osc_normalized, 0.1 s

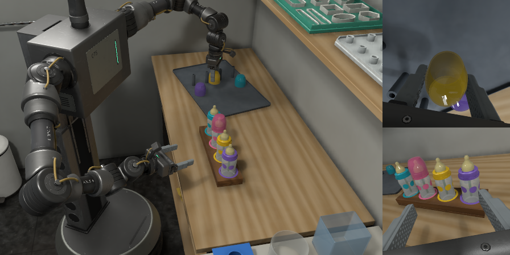R 478 -125 966, 54 82 -20, 84 -55 -1, 88. L 384 569 894, 0 0 -100, 1 -100 0, 54. Base. Camera 854 -1061 1855, -27 75 -61, 94 35 1

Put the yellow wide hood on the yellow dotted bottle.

[0.000, 0.000, 0.000, 0.000, 0.000, 0.000, -0.60, 0.044, -0.107, 0.076, 0.000, -0.003, -0.007, 0.07, 0.000, 0.000, 0.000]
